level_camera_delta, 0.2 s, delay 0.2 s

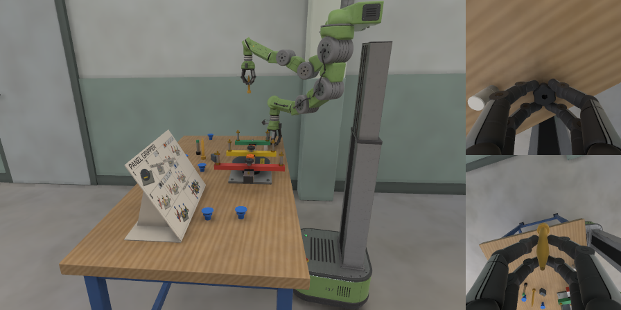R 104 203 2104, 0 100 0, 95 0 -32, 11, tips 19 -13 147, 18 13 147, -18 7 145, -18 -6 144. L 249 548 1774, 0 100 0, 65 0 76, 13, tips 22 14 145, 18 -15 145, -18 -9 143, -18 10 144. Base. Camera 572, -1 33 94, 100 2 0

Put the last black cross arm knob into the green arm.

R500500500500500500489t500509496i501486494m500495498r500506498 L496459494500486500487t496482491i501527486m501516492r501482491 B500500500
